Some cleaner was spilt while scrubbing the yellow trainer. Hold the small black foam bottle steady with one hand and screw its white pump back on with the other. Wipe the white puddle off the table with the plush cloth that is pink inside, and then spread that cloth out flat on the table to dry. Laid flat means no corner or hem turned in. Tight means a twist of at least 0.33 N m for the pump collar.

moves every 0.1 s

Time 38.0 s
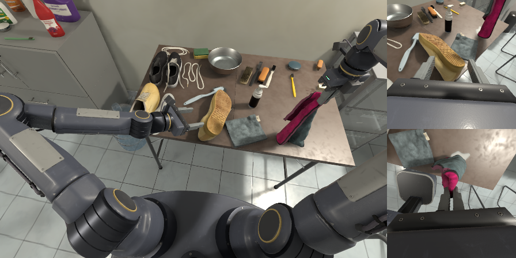C559 R612624348500600499598500518006e590542275 L503646350576547544550500414070e389586308

R542539507
R541539507
R542540507
R542539507
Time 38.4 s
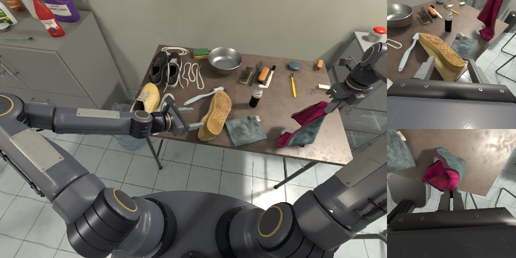C559 R629641351500600500598500518006e598552284 L503646350576547544550500414070e389587308

R540539507
R533541505
R522542503
R503539500
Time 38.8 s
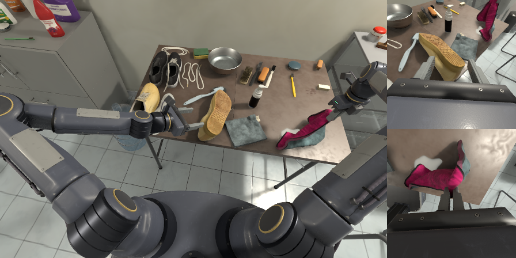C559 R641658353500600500598500518006e605565291 L503646350576547544550500414070e389587308

R484535497
R471529494
R469525493
R473521494
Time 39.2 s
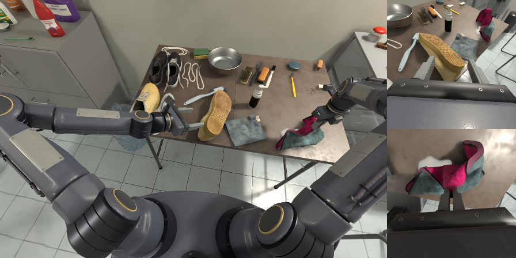C559 R631671351500600500598500518006e605566293 L503646350576547544550500414070e389587308

R478520495
R484519497
R487519497
R488520497
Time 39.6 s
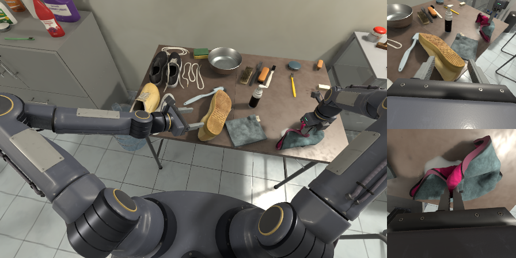C559 R624679350500600500598500518006e603567296 L503646350576547544550500414070e389587308

R489520497
R490519497
R492516498
R495509498
